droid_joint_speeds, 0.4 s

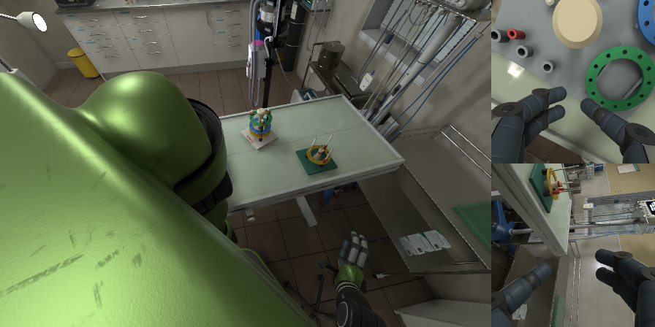R joints -25 -35 144 0 -68 0, 407 -72 198, 90 40 -17, 16 7 99, 49, tips 0 -34 145, 12 33 146, -12 33 146. L joints 85 -8 132 39 -112 118, 163 514 116, -6 -1 -100, 100 7 -6, 16, tips 0 17 146, 12 -16 147, -12 -16 146. Torso joints 655. Base. Head 52 57. Camera 74 56 812, 34 43 -83, 79 -62 0

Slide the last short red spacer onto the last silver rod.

[0.00, 0.00, 0.00, 0.00, 0.00, 0.00, 0.61, 0.000, 0.000, 0.000, 0.000, 0.000, 0.000, 0.000, 0.000, 0.000, 0.54, 0.20, -0.45, 0.02, -0.02, -0.46, 0.88, 0.000, 0.000, 0.000, 0.000, 0.000, 0.000, 0.000, 0.000, 0.000, 0.000, 0.000, 0.000, 0.000, 0.00, 0.00]
